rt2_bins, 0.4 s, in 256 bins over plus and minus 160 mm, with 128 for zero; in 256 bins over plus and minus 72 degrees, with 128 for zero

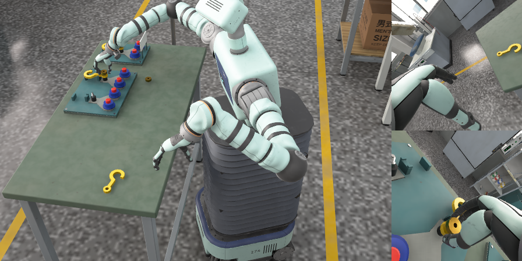R 571 -444 866, -2 0 -100, 96 -29 -2, 31, tips 11 17 104, 18 62 105, 3 61 105. L 392 427 1088, 0 0 -100, -100 0 0, 81, tips 13 10 103, 18 -89 104, 3 -89 105. Base. Camera 508 1342 2022, -15 -73 -66, -98 22 -2

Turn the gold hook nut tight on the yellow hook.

0 128 128 128 128 127 206 160 128 129 128 128 126 128 129 128 128 128 128 128 128 128 128 0 128 128 128 128 128 128 128 128 128 128 128 128
